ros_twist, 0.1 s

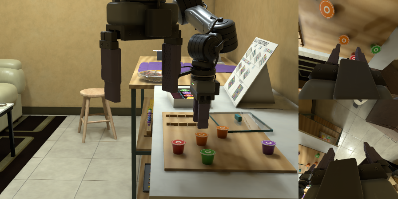R 578 -214 278, 0 0 -100, 0 -100 0, 94. L 309 182 88, -3 2 -100, 85 -53 -3, 49. Base. Camera 1000 -517 389, -78 58 -24, 60 80 1

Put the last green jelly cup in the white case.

right_twist: {linear: {x: 0.000, y: 0.000, z: 0.000}, angular: {x: 0.00, y: 0.00, z: 0.00}}
right_gripper: {position: 0.094}
left_twist: {linear: {x: 0.201, y: -0.134, z: 0.003}, angular: {x: -0.02, y: -0.06, z: -0.01}}
left_gripper: {position: 0.049}
cmd_vel: {linear: {x: 0.000, y: 0.000}, angular: {z: 0.00}}
